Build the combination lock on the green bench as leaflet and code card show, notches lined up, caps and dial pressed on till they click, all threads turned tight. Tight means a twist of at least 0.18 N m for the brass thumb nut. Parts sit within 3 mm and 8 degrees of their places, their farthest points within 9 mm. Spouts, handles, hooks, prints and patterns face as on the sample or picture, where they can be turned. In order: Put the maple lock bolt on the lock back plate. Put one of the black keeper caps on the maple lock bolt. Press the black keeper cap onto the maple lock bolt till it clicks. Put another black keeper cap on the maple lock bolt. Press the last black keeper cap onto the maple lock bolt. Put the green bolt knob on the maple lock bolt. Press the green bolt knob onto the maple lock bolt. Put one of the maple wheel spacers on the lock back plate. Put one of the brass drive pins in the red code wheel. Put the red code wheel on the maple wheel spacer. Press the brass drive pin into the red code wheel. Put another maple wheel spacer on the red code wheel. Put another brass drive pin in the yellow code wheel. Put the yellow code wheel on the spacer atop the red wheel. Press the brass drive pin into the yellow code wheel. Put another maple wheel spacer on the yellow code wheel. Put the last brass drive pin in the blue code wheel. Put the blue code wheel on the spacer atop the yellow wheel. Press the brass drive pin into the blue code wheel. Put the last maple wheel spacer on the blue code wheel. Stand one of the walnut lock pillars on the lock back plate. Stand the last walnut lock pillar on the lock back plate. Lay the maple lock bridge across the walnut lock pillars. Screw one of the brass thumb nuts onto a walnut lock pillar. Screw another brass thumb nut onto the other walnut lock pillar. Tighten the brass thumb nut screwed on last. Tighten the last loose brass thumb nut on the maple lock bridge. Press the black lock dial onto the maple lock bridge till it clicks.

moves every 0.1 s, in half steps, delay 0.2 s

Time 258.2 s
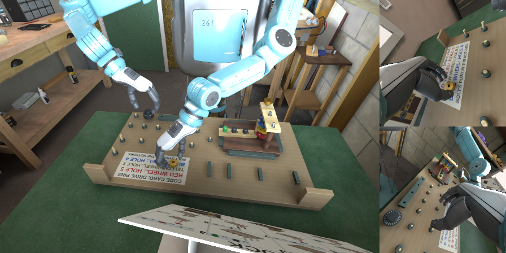C542 R461590379500600500595500469052t515513624i524580625m507580625e402531445 L484612342500600500580500560036t516479625i524428625m506427625e562550396

L500522500e490496502
L500518500e492492500
L500510500e496496499
hold
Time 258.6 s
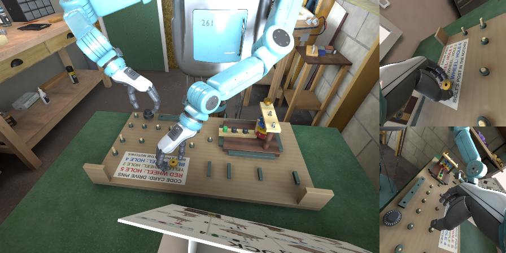C542 R461590379500600500595500469052t515513624i524580625m507580625e402530445 L484615342500600500580500559036t516479625i524428625m506427625e561550397

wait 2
Lt499496500i500502501m500503500
Lt499494500i500507501m500509500
Lt500494500i500510500m500510500
Lt500495500i499507500m500505500
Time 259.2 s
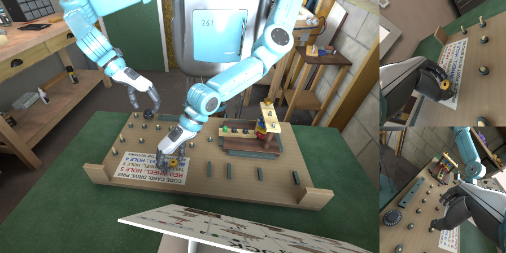C542 R461590379500600500595500469052t515513624i524580625m507580625e402531445 L484616342500600500580500560035t515478625i524429625m506428625e560550397

Lt500495500i499504500m500504500
Lt500494499i499503499m500503499
Lt501485495i499508497m500508496
Lt502477492i498512496m499511495
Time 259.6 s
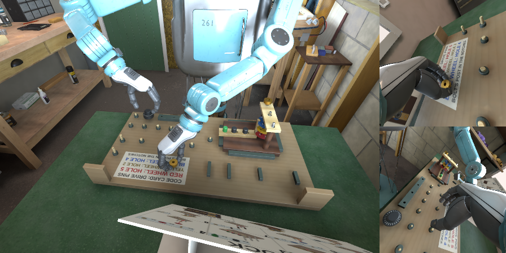C542 R461590379500600500595500469052t515513624i524580625m507580625e402531445 L484616342500600500580500560021t515473625i524437626m506436626e560550397

L502498500t502481494i499509497m499510496
L506484501500498500500t502481494i499510497m499510496
L513470502500494500500e535490481
L534460506502488502500t501481494m500510496e564498475
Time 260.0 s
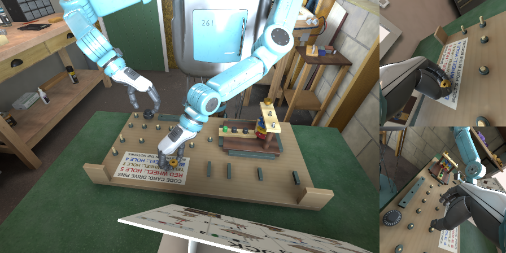C542 R461590379500600500595500469052t515513624i524580625m507580625e402531445 L484616342500600500580500560018t515470624i524438625m506437625e560550397

L557454509504480501500
L580450511505470503500
L593448514503466504500t501482495i498508498
L601452517505464505500t501483495m500509497
